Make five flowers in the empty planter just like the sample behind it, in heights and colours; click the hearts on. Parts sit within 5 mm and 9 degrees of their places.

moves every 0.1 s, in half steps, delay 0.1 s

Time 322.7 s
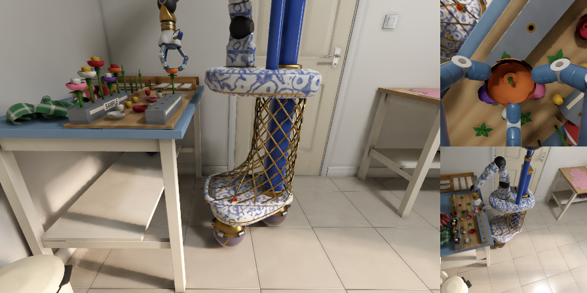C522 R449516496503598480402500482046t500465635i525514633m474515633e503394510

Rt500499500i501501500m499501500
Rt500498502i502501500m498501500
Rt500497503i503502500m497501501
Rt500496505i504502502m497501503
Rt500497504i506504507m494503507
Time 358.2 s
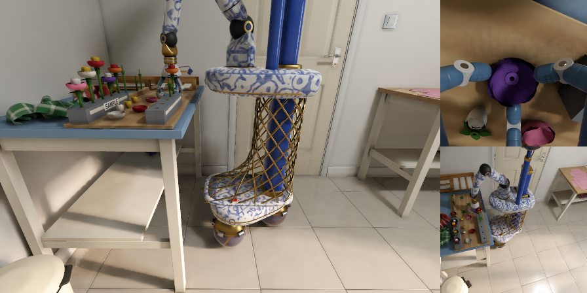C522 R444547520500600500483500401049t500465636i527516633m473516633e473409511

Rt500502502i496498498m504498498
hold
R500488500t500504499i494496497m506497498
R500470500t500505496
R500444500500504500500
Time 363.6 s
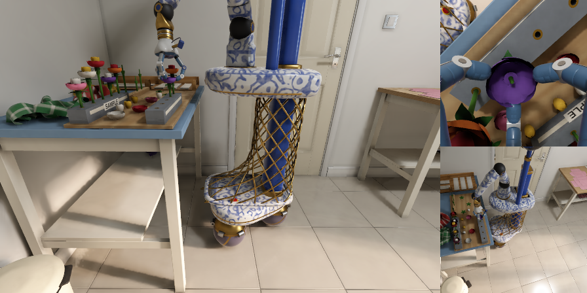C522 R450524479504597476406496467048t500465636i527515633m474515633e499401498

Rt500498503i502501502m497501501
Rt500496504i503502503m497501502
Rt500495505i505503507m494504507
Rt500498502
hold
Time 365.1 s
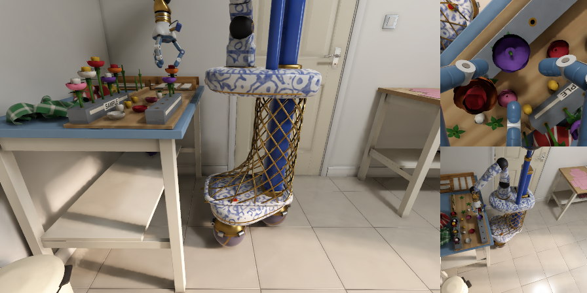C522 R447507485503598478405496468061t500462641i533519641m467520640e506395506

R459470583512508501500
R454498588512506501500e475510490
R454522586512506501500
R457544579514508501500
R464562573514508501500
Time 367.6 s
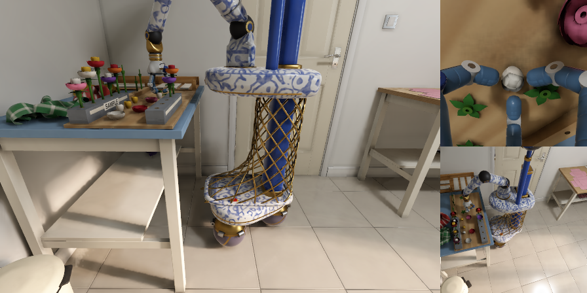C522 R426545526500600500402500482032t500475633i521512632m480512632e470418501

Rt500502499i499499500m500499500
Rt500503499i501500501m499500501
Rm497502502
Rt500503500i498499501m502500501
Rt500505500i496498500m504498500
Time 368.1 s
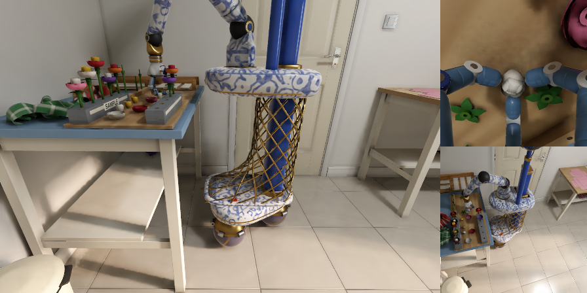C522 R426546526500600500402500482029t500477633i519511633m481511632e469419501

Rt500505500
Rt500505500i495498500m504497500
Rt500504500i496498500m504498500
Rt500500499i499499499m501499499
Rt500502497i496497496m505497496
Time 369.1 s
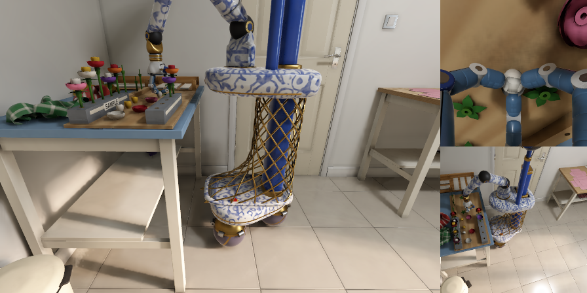C522 R426543526500600499402499482020t500481632i516508632m485509632e470418501

R514418473
R517406467
R517402465
R520406460
R524414452e576462501
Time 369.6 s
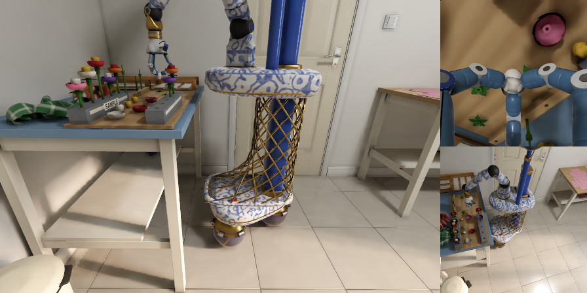C522 R430520518499600499402499482020t500481632i515508632m485509632e487405499

R531426440e576470499
R538442427e570476500
R543464415e561484495
R546484408
R546506406500500500500
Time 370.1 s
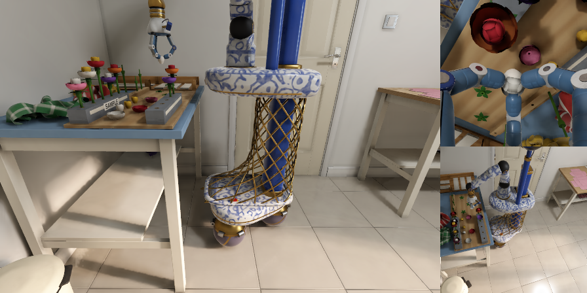C522 R440504499499600500402499482020t500481632i515508632m485509632e507397500

R544520413
R536532435
R524538456
R512532477
R503522494
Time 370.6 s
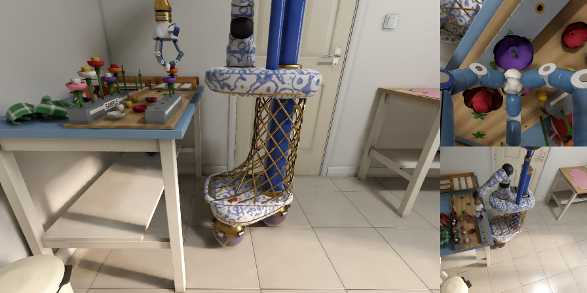C522 R449511481499600500402499482020t500481633i515508632m485509632e514400493

R500510500
hold
R500500500
hold
hold
R502504498e503504492
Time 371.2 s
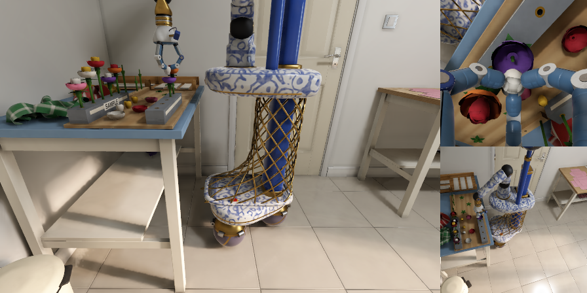C522 R449514481499600500402499482020t500481633i515508632m485509632e513401492

R505508494
R507510491500500498500
R507510493
R504514496
R502520500
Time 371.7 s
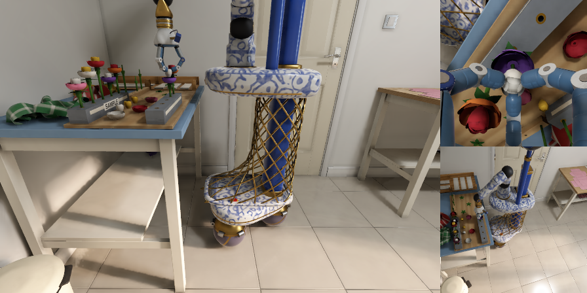C522 R450516479500600500402500482020t500481633i515508632m485509632e513402489

R500522500
R500516500
R500508500
hold
hold
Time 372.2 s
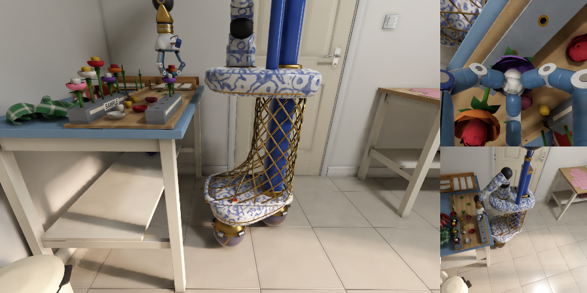C522 R450520479500600500402500482020t500481632i515508632m485509632e511404488

R500508500t500508495i489495492m509493493
R500514502t500514491i481490485m517488486
R500518502t500520485i475486476m524485477
R502520500
Rm526485477
Ri474485477
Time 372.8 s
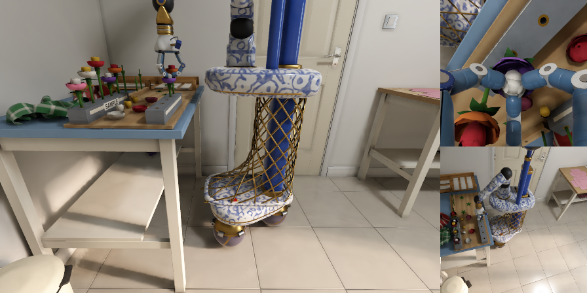C522 R450521479500600499402499482020t500482631i515509631m484509631e510404487

R500502500
R500488500
R500488500
hold
hold
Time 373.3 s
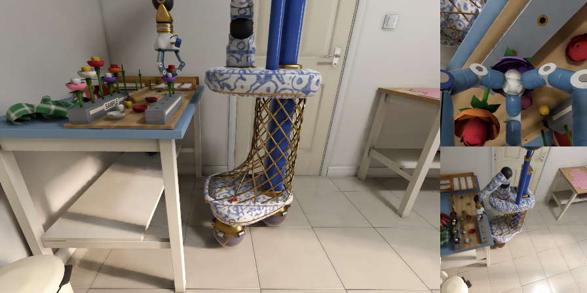C522 R450520479500600500402500482020t500482632i515508632m485509632e511403488

hold
R500504500
R500508500
R500506500
hold
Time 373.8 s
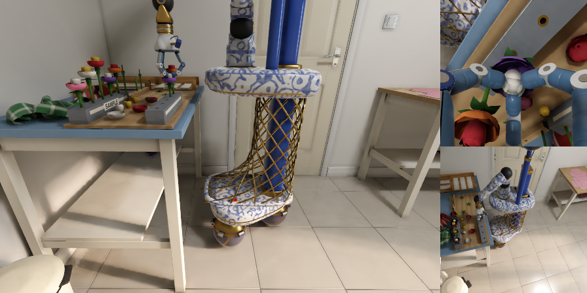C522 R450520479500600500402500482019t500482632i515508632m485509632e511404488

hold
Rt500516489i479488483m521488483
Rt500506497i492495495m508495495
Rt500499500i500500501m500500501
Rt500498500i501501500m499501500
Rt500498500i502501500m498501500
Rt500497500i503502500m497502500
R500502502t500496500i504502500m496502500
Rt500497500i503502500
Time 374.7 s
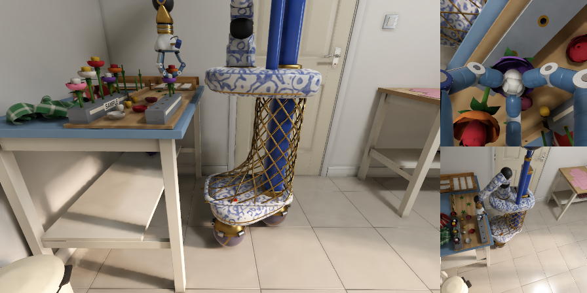C522 R450520479500600500402500482023t500479633i517509633m483510633e510404488

R500500500t500499500
hold
R500496500
R500480500
R496462504e515488513
R472452518500504500500e503490514
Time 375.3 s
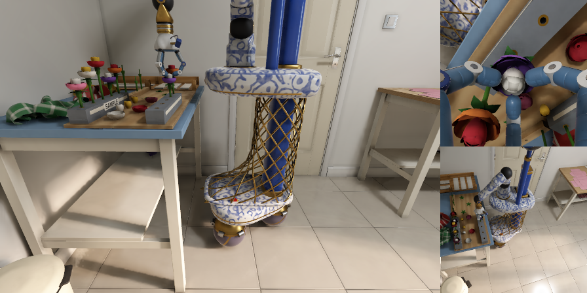C522 R450520479500600500402500482029t500477633i520511633m480511633e511403489

R447450532500508500500e483496513
R426460544500512498500e461506505
R415474551500516500500e446518495
R409486552500518500500
R411492553500518500500
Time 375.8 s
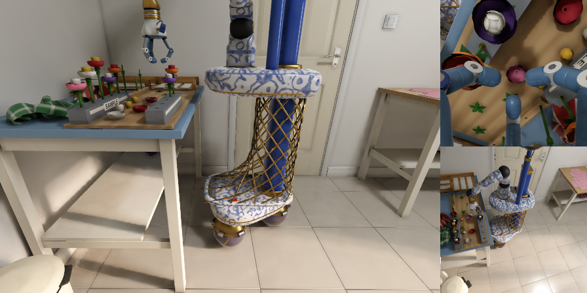C522 R438508487500600499401500489030t500477633i520511633m480511633e505403491

R411494555502516500500
R411492555502516502500
R409492554500518502500e429538506
R411494555500518502500e427542510
R411498555500516502500e426544520
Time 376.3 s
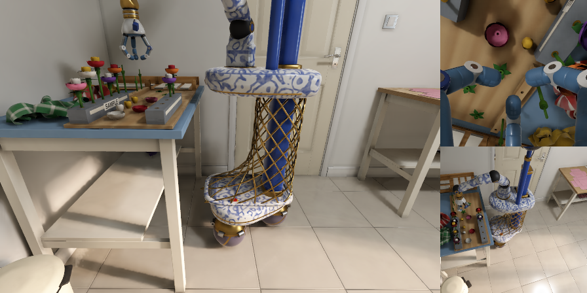C522 R411505503501600500400501507030t500477633i520511633m480511633e485412491

R415500551500512502500e429544526
R432506540500508502500
R454510526
R477506512
R494502505
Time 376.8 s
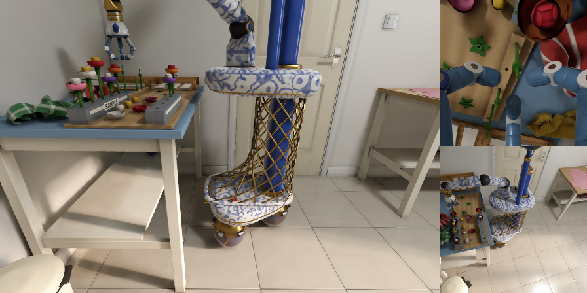C522 R391506515501600500401501517030t500477633i520511633m480511633e467424497

hold
hold
R500510498
R500522498
R498532498
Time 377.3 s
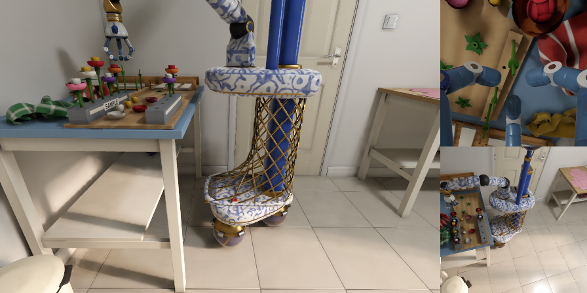C522 R390508515500600500401500517030t500477633i520511633m480511633e467424497

R500542498
R500546500
R500542502
R500524502
R502508500
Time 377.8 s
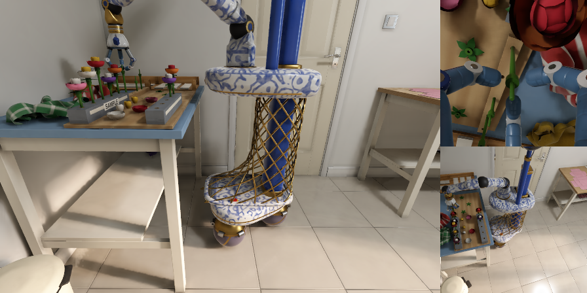C522 R390518515500600500401500517030t500477633i520511633m480511633e464428496

hold
hold
Rt500504500i497499500m503499500
Rt500506500i495498500m504498500
Rm504498500
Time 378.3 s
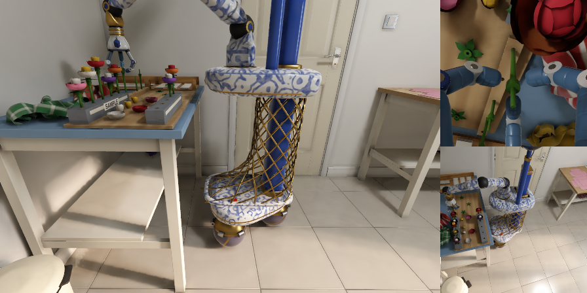C522 R390519515500600500401500517029t500477633i520511633m480511633e464428496

Rt500504500i495497500m504497500
Rt500503500i496497500m504497500
Rt500503500i496497500m504497500
Rt500504500i495497500m505498500
Rt500504500i495497500m505498500
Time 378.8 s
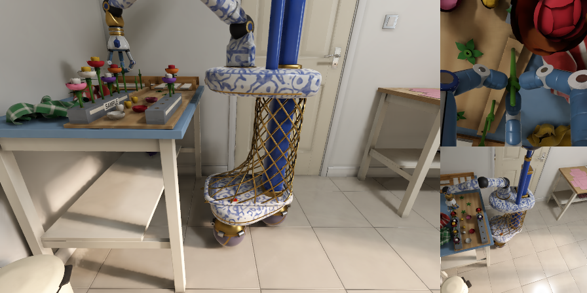C522 R390519515500600500401500517015t500484633i513508633m486508633e464428496

Rt500501499i497499498m503499498
Rt500502497i495497495m505497495
Rt500504496i492496493m507496493
Ri493496494
R500496500m506497496
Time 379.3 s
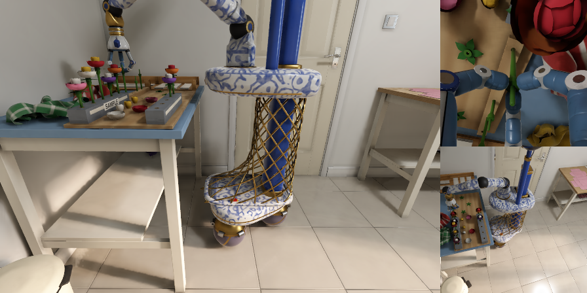C522 R390519515500600500401500517011t500486632i511506632m488506632e464428496

R500480500
R502460498e512486497
R515440485e527474490
R535430469500502500500
R556442451500504500500
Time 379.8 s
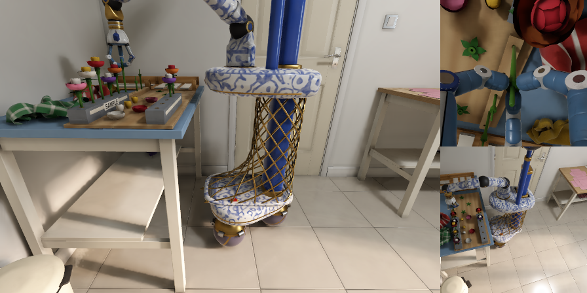C522 R391512514500600500401500517011t500486632i511506632m488506632e467425496

R572464438500506500500
R578482431500508498500
R580492429500508498500e573472466
R582498429502508498500
R582500429502508498500
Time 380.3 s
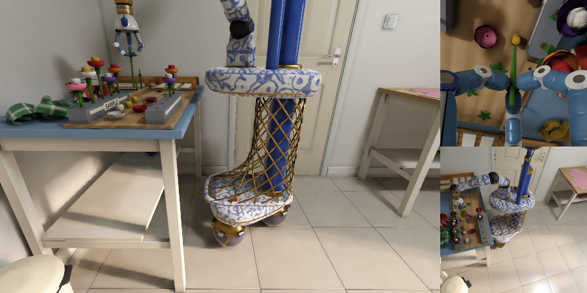C522 R408502499499600500402499522011t500486632i511506632m488506632e487413488

R582500429500508498500
R580500429500508498500
R580500429500508498500e569490486
R580500429500506498500e569494486
R580502431500506498500e565494490
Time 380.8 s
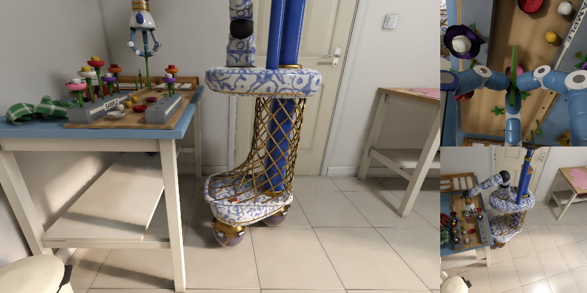C522 R432503478499600501405499530011t500486632i511506632m488506632e507408483

R576504434500506498500e559496493
R559510447e543500494
R541514463e527504494
R520510482498500500500i493497496m506496496e512502495
hold
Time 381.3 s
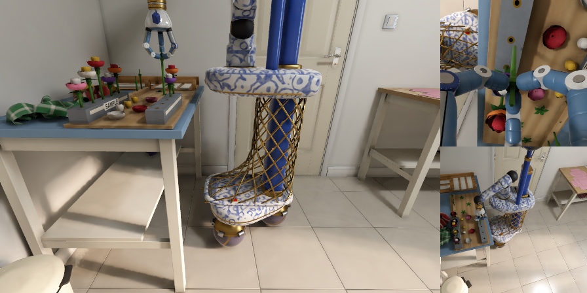C522 R450505462500600501406499534011t500486632i511506632m488506632e521407481

hold
hold
R500506502502500496500
R497512506505500492500
R496516504
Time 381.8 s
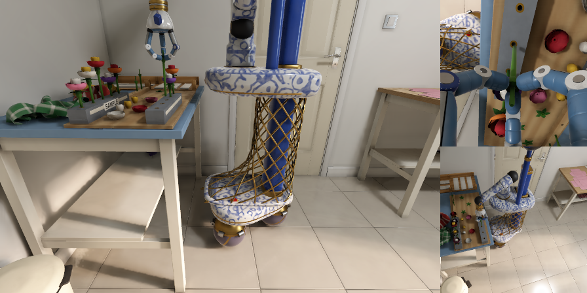C522 R451505462501600501406500534011t500486632i511506632m488506632e521408480

R498520502
R502532500
R500542500
R500540500
R500526500t500504498m504497498
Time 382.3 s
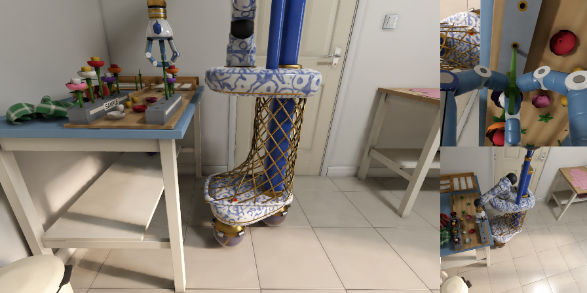C522 R450512462503600502406502534008t500486631i509506631m489505630e518411477

R502508502t500503499m504499499
Ri497498499
hold
Rm504498498
Ri498498499m503498499
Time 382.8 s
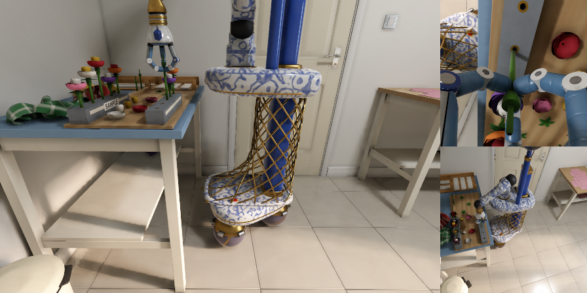C522 R450515462503600502406502534004t500488630i507505630m492504630e517412476

Rt500501500i499499500m501499500
Rt500499500i501500500m499500500
Rt500498500i501501500m499501500
Rt500498500i502501500m498501500
Rt500497500i502501500m498502500
Rt500494501i507504501m494504501
Ri508504501m493504501
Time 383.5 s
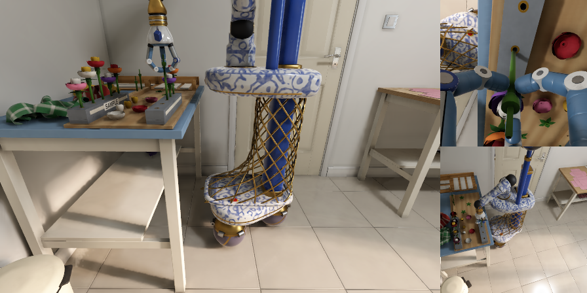C522 R450516462503600502406502534008t500486630i509506630m490505630e517412476

Rt500496501i507504502m494504502
Rt500498501
R500496500i503501501
R500482500t500499501i502501501m499501501
R498464502
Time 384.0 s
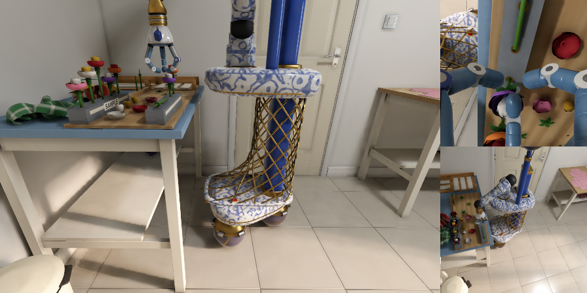C522 R450515462503600502406502534024t500480632i517510632m483510632e517412476

R493450511
R484446527e502482522
R467472553e484488517
R453504576e461496511
R446522586500500500500e449500510
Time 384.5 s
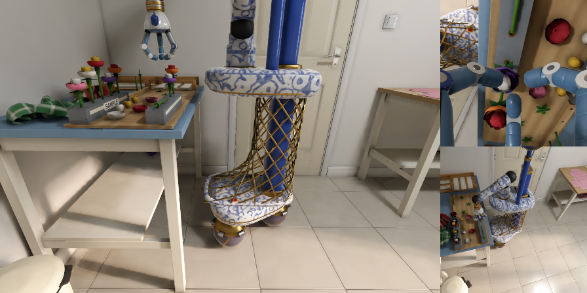C522 R448505466503600502406502533025t500479633i518511632m482510632e517408481

R448526586500500502500e447504509
R449526584e445506511
R448526586500500502500e441510513
R448526586e438512515
R448526586500500502500e436516517
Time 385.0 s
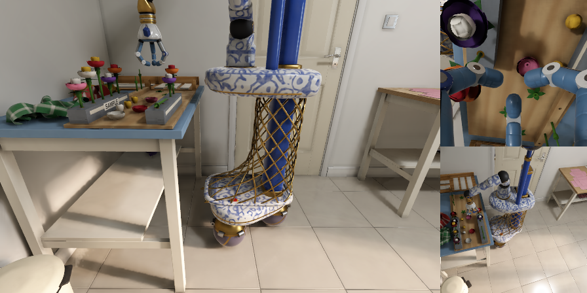C522 R432512492502600501406502533025t500479633i518511632m482510632e501409485

R449530584e432520518
R451538580500500502500e432524520
R453550576500500504500e430530522
R458562571e430536522
R465570559e432542520
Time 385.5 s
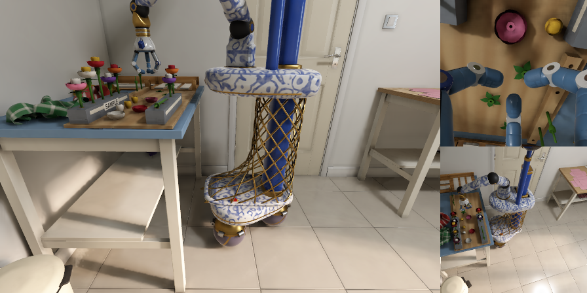C522 R419522514501600501406501533025t500479633i518511632m482510632e482415490

R472576550e438546519
R479566536e450540516
R486546521e469528511
R493522509e486514505
Re496504502
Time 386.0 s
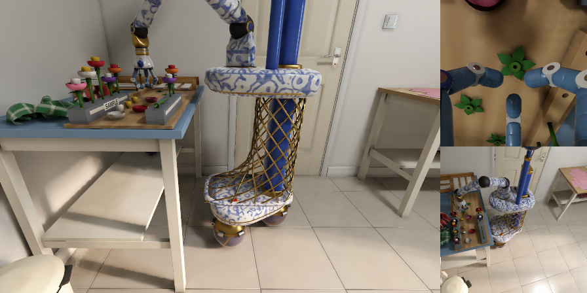C522 R412538525501600501406501533025t500479633i518511632m482510632e467426495

hold
hold
R500524498
R498544498
R498542498
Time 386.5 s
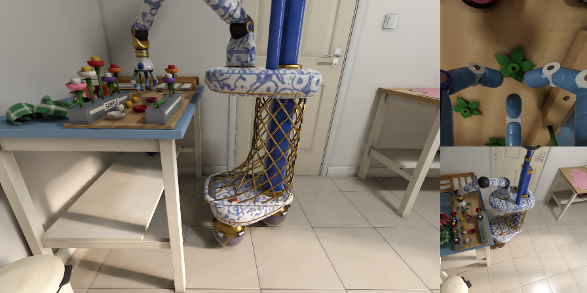C522 R411542526500600501406500533025t500479633i518511632m482510632e466428495

R500528500
R502516500
R500510500
hold
hold
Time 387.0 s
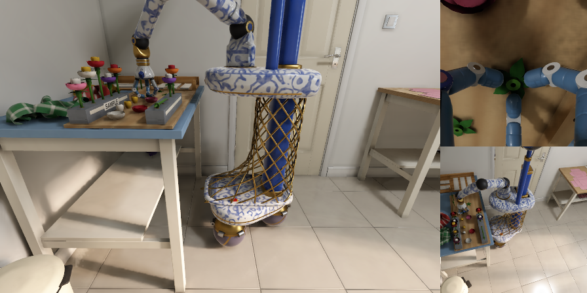C522 R411550526501600501406500533025t500479633i518511632m482510632e463432495

hold
Rt500506500i496498500m504497500
hold
Ri496498500m504497500
Rt500504500i496497500m504498500
Rt500504500i496497500m504498500
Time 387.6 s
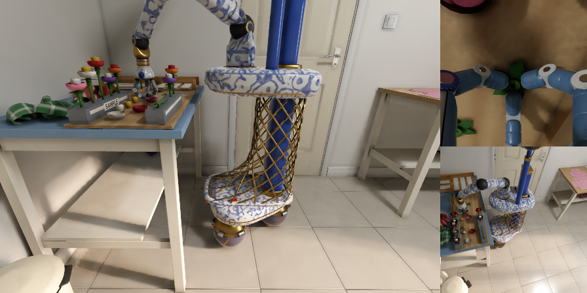C522 R411550526500600501406500533016t500485633i515509632m486508633e463432495

Rt500504500i496497500m504498500
Rt500499500i496498500m501500500
Ri496498500
Rt500502498i497499498m503498498
Rt500504498i496498497m505497497
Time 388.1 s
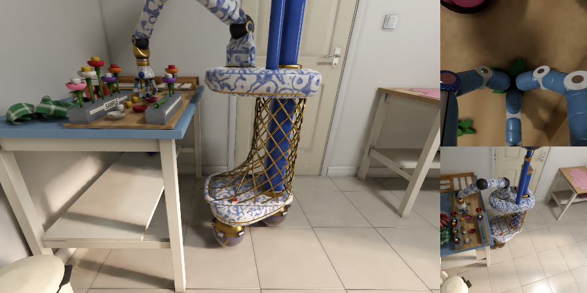C522 R411550526500600501406500533010t500486633i510506633m488507633e463432495

Ri497499497
Ri498499498m504497498
R500490498
R502472496m504497497e515484493
R511448485e531468487
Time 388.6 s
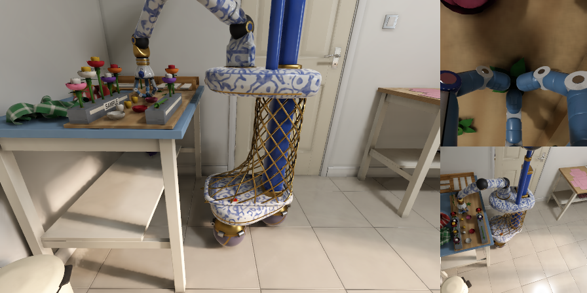C522 R411548525500600501406500533010t500487633i510507633m489507633e463431495

R523428466e550452480
R531420448i497497497e566446476
R539424439m505497497e574450474
R544430432i496497497e578454475
R547434426e580458477
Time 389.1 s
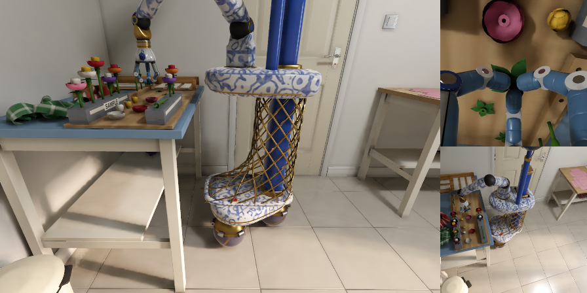C522 R419529514499600500406499533009t500487633i511506632m489507633e478419490

R549438424m505497496e580462481
R549442422e578468485
R549444422e575472488
R551444420e575474494
R551442422e572476498
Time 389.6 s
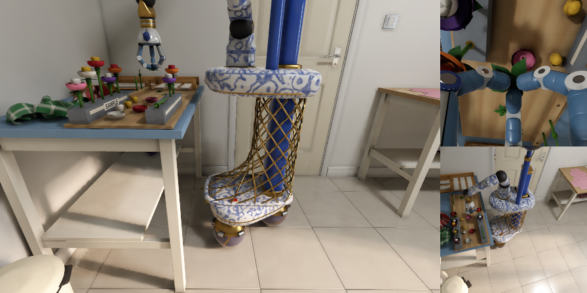C522 R432513493500600501406499533009t500487633i511506632m489507633e499409486

R549442422e568480502
R549444422500500500500e562484503
R549444420e558488505
R546450428t500504497m506498496e546492504
R537460439e534496501
